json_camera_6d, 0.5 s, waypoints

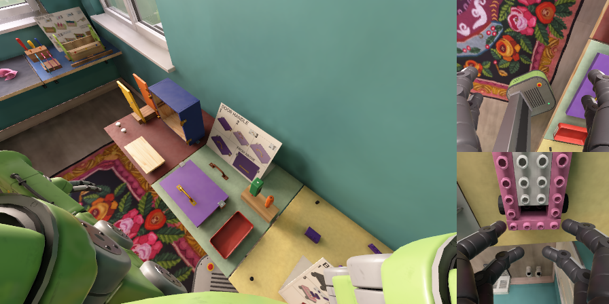R 665 590 675, 18 70 69, 75 -55 37, 66, tips 18 -39 147, 18 43 147, -18 19 145, -18 -19 145. L -531 185 634, 0 57 82, 51 -71 49, 126, tips 18 74 147, 18 -74 147, -18 -74 147, -18 74 147. Base. Camera 955, 0 -57 -82
{"right": {"position": [0.665, 0.590, 0.675], "rotation": [-0.641, -0.447, 0.623, 0.746, -0.552, 0.372], "gripper": 0.066, "thumb": [0.018, -0.039, 0.147], "index": [0.018, 0.043, 0.147], "middle": [-0.018, 0.019, 0.145], "ring": [-0.018, -0.019, 0.145]}, "left": {"position": [-0.531, 0.185, 0.634], "rotation": [-0.862, -0.417, 0.288, 0.507, -0.710, 0.488], "gripper": 0.126, "thumb": [0.018, 0.074, 0.147], "index": [0.018, -0.074, 0.147], "middle": [-0.018, -0.074, 0.147], "ring": [-0.018, 0.074, 0.147]}, "base": [0.000, 0.000, 0.000]}

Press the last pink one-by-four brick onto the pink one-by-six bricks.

{"right": {"position": [0.649, 0.565, 0.675], "rotation": [-0.665, -0.585, 0.464, 0.746, -0.550, 0.376], "gripper": 0.048, "thumb": [0.018, -0.026, 0.147], "index": [0.018, 0.038, 0.147], "middle": [-0.018, 0.024, 0.147], "ring": [-0.018, -0.024, 0.147]}, "left": {"position": [-0.531, 0.185, 0.634], "rotation": [-0.862, -0.417, 0.288, 0.507, -0.713, 0.483], "gripper": 0.126, "thumb": [0.018, 0.074, 0.147], "index": [0.018, -0.074, 0.147], "middle": [-0.018, -0.074, 0.147], "ring": [-0.018, 0.074, 0.147]}, "base": [0.000, 0.000, 0.000]}
